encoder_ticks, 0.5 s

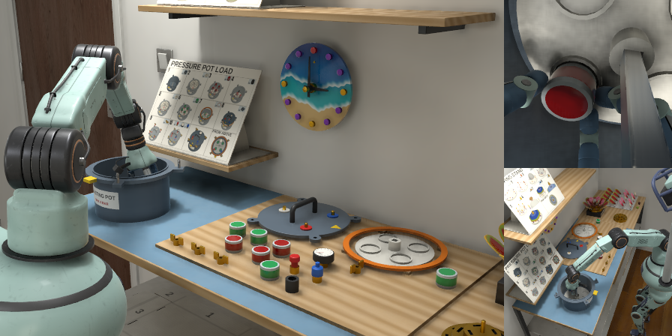R joints -41 62 61 -20 54 -14, 525 396 42, 17 -15 -97, 40 91 -7, 34, tips 0 -47 147, 12 7 148, -11 8 148. Torso joints 313. Base. Camera -559 -1017 658, 70 65 -29, 68 -74 0
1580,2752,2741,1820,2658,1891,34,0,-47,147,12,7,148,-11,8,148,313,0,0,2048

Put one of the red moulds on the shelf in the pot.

1579,2759,2737,1819,2656,1892,19,0,-45,147,11,6,147,-9,6,147,313,0,0,2048
